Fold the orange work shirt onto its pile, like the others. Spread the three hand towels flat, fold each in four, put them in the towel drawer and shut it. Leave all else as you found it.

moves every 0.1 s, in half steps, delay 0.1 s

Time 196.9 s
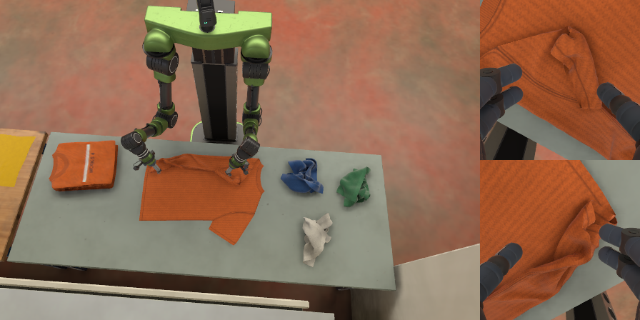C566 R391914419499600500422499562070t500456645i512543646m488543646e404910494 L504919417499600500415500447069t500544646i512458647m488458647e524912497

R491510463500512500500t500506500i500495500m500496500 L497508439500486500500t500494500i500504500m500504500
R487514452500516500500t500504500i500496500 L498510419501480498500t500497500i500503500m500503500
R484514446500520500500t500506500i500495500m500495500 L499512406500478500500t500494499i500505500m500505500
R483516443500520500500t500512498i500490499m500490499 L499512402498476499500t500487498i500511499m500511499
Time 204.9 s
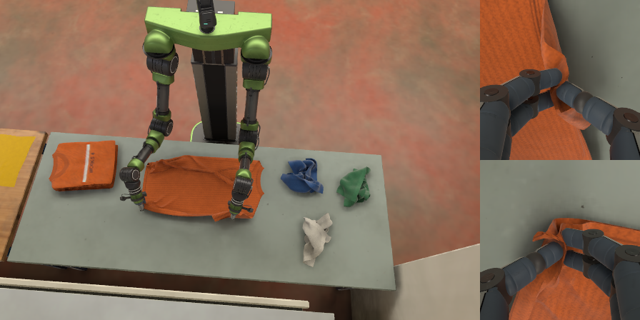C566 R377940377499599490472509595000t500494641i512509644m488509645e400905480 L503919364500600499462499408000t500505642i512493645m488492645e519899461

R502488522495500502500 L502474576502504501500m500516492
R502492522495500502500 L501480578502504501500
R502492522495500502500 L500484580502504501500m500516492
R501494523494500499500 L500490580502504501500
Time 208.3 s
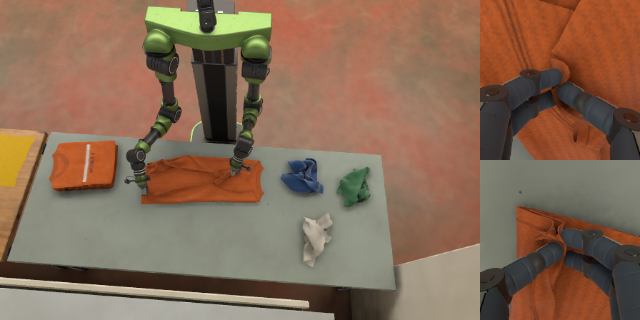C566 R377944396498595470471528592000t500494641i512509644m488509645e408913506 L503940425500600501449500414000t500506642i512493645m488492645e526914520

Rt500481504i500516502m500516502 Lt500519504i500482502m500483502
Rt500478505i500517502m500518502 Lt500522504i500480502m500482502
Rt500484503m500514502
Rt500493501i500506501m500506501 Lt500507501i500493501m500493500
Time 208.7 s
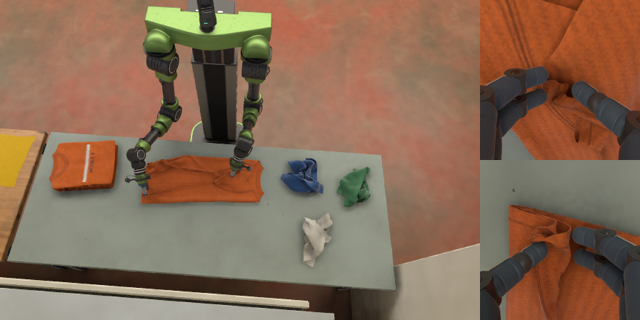C566 R377945396498595470471528592032t500475645i512524646m488524646e409913506 L504940426500600501449500414032t500525645i512476646m488476647e526914520

Lm500498500
hold
Li500501500
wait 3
R500498512i500501500 L503500511t500501500i500499500
R502498522t500498500i500502500m500502500 L506500522t500502500i500498500m500498500
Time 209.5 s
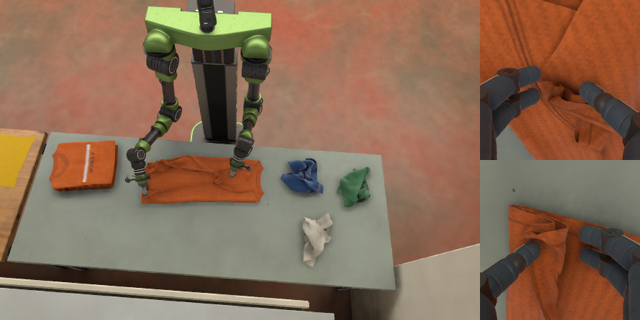C566 R377945397498595470471528592036t500473645i512526647m488526647e409913506 L504940426500600501449500414036t500527646i512474647m488474647e526914521

R502498538 L514500537
R505498549t500497500i500503500m500503500 L518500546t500503500i500497500m500497500
R504498555 L520502554
R503496557t500497500i500503500m500504500 L519500556t500503500i500497500m500497500
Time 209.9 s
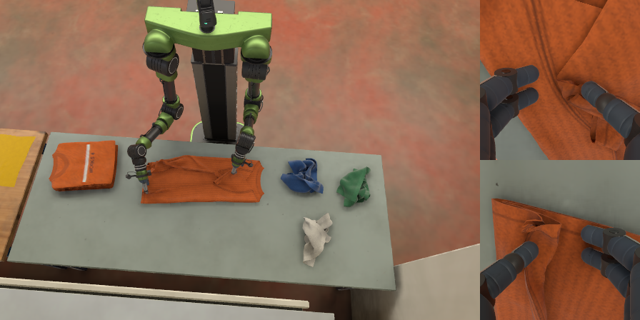C566 R378945404498595470471528592041t500470645i512528647m488528647e411914513 L506940433500600500449500414041t500530646i512472647m488472647e527913529

R503492554 L520496554m500497500
R503486552t500497500i500503500m500504500 L519488549t500503500i500497500m500496500
R504474543 L516472541
R502462533t500497500i500503500m500503500 L512458532t500503500i500497500m500497500
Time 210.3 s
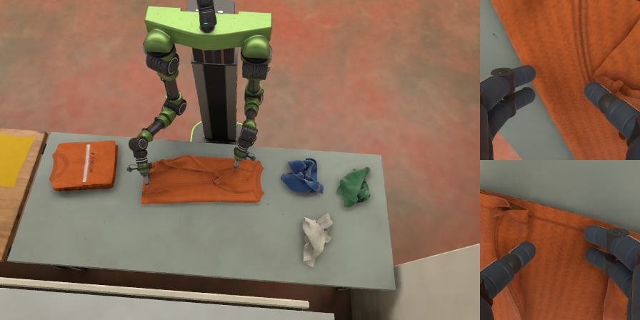C566 R378942413498595470471528592047t500468645i512531647m488532647e415914520 L510938442500600500449500414047t500533646i512469647m488468647e527911538

R505452523504496500500 L512452520500504500500
R508448518509490500500t500497500i500503500m500502500 L511450508500506500500t500503500i500497500m500498500
R511444513512484502500t500498500 L511452497500510500500t500502500
R515444510517480502500t500498500i500503500m500502500 L510454490500512500500t500502500i500497500m500498500
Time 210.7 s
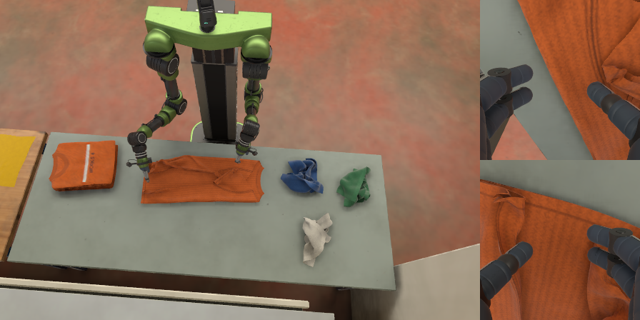C566 R380933417499597474467524591052t500465645i512534647m488534647e414914518 L512930444500600500447500415052t500535646i512466647m488466647e526911536

R516444509520478502500i500502500 L509454487500514500500m500498500
R517444507521478503500t500498500i500502500m500502500 L509454487501514498500t500502500i500498500m500497500
R517444507521480503500m500502500 L510454485501514498500m500498500
R517444507520480502500t500498500i500502500m500503500 L510454485500514500500t500502500i500498500m500498500
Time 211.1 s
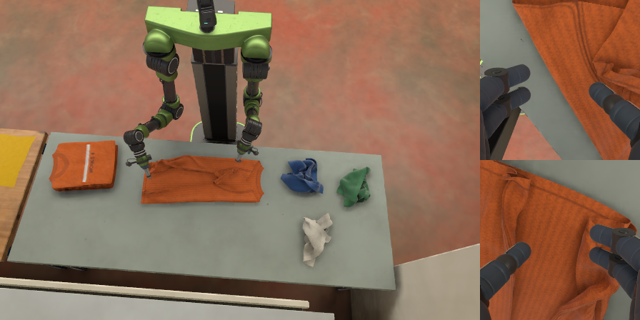C566 R383924418500599486454513588055t500463645i512536647m488535647e409914508 L513922441500600500439500420056t500537646i512464647m488464647e525913527

R518444510520478502500m500502500 L510456485500514500500t500502500
R518444510520478502500t500498500i500502500m500502500 L509456487500514500500t500502500i500498500m500498500
R514452508518482501500 L508462490502512501500
R511464506513486500500 L507472492502510501500
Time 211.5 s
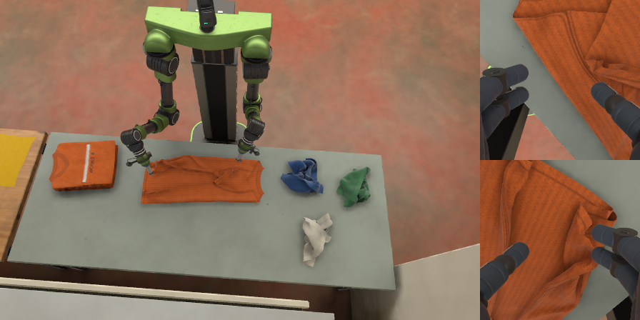C566 R385914420500600498444502583059t500461645i512537647m488537647e404911498 L515914438500600500433500426059t500539646i512463647m488463647e524914517

R507478504 L505484496
L503492499
hold
hold
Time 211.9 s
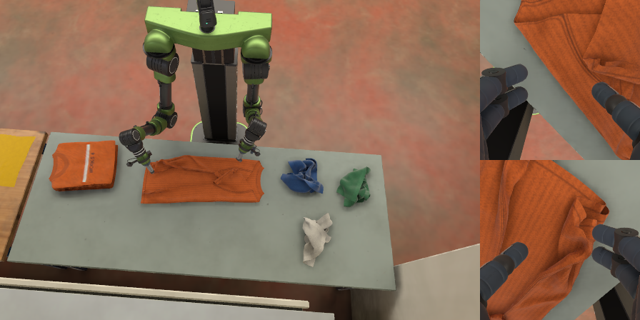C566 R386912420500600501441499580060t500461645i512538647m488538647e403910495 L515912438500600501431500428060t500539646i512462647m488462647e524914514

hold
hold
R500492500e500492500 L501492503e500494500
R501482503e500482500 L501482503e499482502
R501466503e500466500 L501466503e499466502
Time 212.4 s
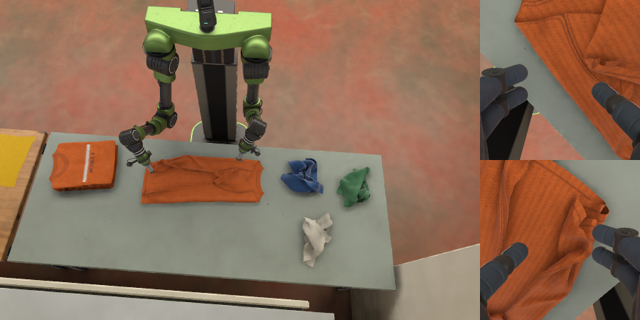C566 R386910420500600501441499580060t500461645i512538647m488538647e403909494 L515911438500600501431500428060t500539646i512462647m488462647e524913514

R501454503e501454498 L501454503e500456500
R501440503e497448494 L501440503e499450493
R501436503e496446491 L502438501e501450489
R501440503e497448494 L500442500e500450491
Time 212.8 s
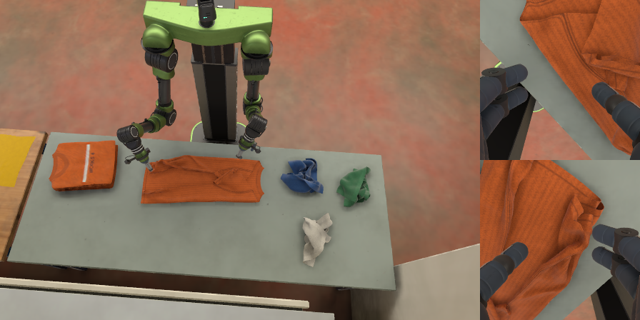C566 R386901420500600501441499580060t500461645i512538647m488538647e403901494 L515901438500600501431500428060t500539646i512462647m488462647e524905513

R499446502e499450497 L500446500e500450496
R499450502e499450497 L499448502e500450500
R501448503e499450497 L501448503e500450500
R501448503e499450497 L501448503e500450500
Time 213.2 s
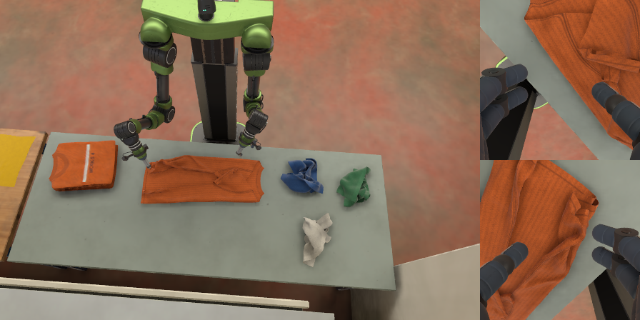C566 R386891420500600501441499580060t500461645i512538647m488538647e403892493 L515892438500600501431500428060t500539646i512462647m488462647e524896512

R502448501e501450498 L501448503e500450500
R502450501e500450500 L501450503e499450502
R502452501e500450500 L501452503e501450503
R501452503e500450500 L502452501e501450503
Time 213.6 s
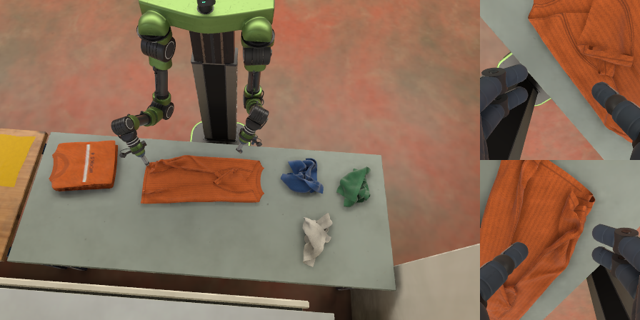C566 R386882420500600501441499580060t500461645i512538647m488538647e403883493 L515883438500600501431500428060t500539646i512462647m488462647e524887512

R501450503e500450500 L502450501e499450502
R501448503e500448500 L501448503e500450500
R501452503e500450500 L501452503e500450504
R501462503e503452506 L501462503e500450513
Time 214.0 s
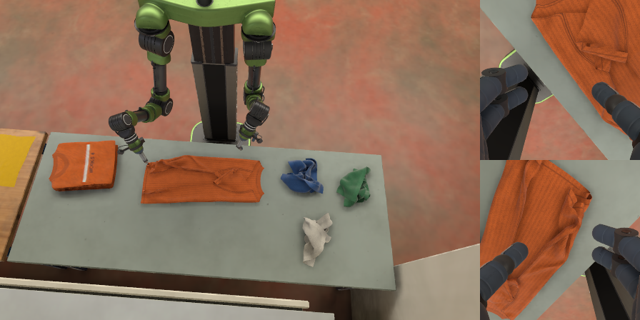C566 R386874420500600501441499580060t500461645i512538647m488538647e403874494 L515874438500600501431500428060t500539646i512462647m488462647e524878512

R501476503e503468506 L501476503e499466511
hold
L501498503
hold
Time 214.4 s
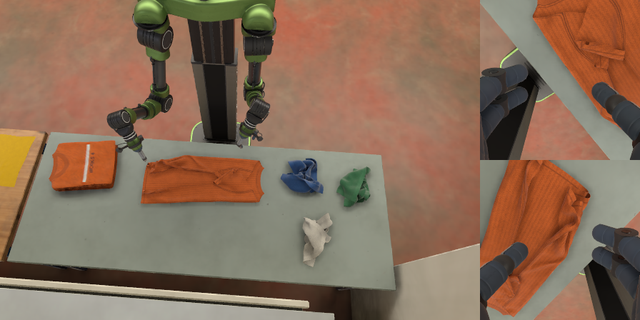C566 R386871420500600501441499580060t500461645i512538647m488538647e403870495 L515871438500600501431500428060t500539646i512462647m488462647e524873514

L500498500
hold
hold
B500502498
